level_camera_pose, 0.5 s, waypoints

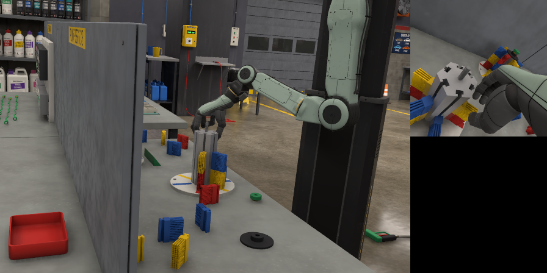R 37 356 1499, -1 100 1, -99 -1 13, 29, tips 20 32 148, 31 80 150, 8 80 150, -13 50 71. Base. Camera 510, 2 23 97, 100 -7 0
R509589625499600501401499513029t500500500i500500500m500500500r500500500 B500500500

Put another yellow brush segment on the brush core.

R504566616498600507401499487032t500498500i500502500m500502500r500499508
